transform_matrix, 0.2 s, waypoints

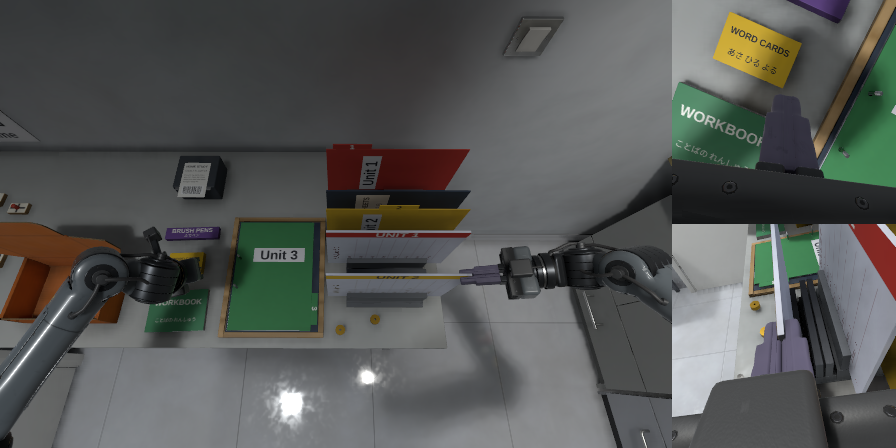R 389 -270 198, 0 94 -34, 100 0 1, 4. L 431 353 105, 35 16 -92, 26 -96 -7, 0. Base. Head 0 66. Camera 220 0 844, 41 0 -91, 0 -100 0
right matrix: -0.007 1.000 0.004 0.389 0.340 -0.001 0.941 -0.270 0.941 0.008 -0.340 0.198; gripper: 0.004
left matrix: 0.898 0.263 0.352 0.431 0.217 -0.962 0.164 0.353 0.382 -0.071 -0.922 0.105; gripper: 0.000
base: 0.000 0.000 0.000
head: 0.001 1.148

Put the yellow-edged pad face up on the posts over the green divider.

right matrix: -0.007 1.000 0.004 0.389 0.340 -0.001 0.940 -0.270 0.940 0.008 -0.340 0.203; gripper: 0.000
left matrix: 0.898 0.263 0.352 0.431 0.217 -0.962 0.164 0.353 0.382 -0.071 -0.921 0.106
